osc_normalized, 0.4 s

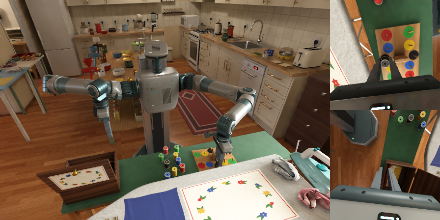R 455 -367 1036, 0 1 -100, 100 1 0, 20. L 650 184 844, 0 0 -100, -99 13 0, 27. Base. Camera 1237 -273 1633, -81 22 -54, 28 96 -3

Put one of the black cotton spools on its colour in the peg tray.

[0.000, 0.000, 0.000, 0.000, 0.000, 0.000, 0.69, 0.000, 0.000, -0.013, 0.000, 0.000, 0.000, 0.37, 0.000, 0.000, 0.000]
